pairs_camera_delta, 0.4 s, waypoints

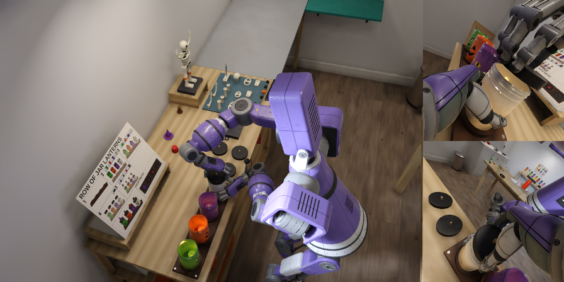R 23 151 1679, 8 64 76, 99 -11 -1, 82, tips 14 -3 125, 21 93 125, 4 94 125, -12 89 122. L 22 217 1758, -85 3 53, 34 -74 58, 72, tips 16 -3 124, 21 -89 126, 4 -91 125, -13 -92 121. Base. Camera 1552, -6 -64 -77

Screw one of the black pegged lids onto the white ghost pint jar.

R: position x=+1 y=+8 z=+12 rotation rx=-0.8 ry=-2.6 rz=-3.6 grip=-15 thumb thumb_x=+0 thumb_y=+35 thumb_z=+0 index index_x=-1 index_y=-22 index_z=-1 middle middle_x=+0 middle_y=-10 middle_z=+0 ring ring_x=+1 ring_y=-3 ring_z=+0 | L: position x=+1 y=+0 z=+0 rotation rx=+0.1 ry=+0.0 rz=+0.0 grip=-14 thumb thumb_x=+2 thumb_y=-35 thumb_z=-4 index index_x=-1 index_y=+20 index_z=-1 middle middle_x=+0 middle_y=+11 middle_z=-1 ring ring_x=+1 ring_y=+6 ring_z=+0 | base forward=+0 left=+0 turn_left=+0.0
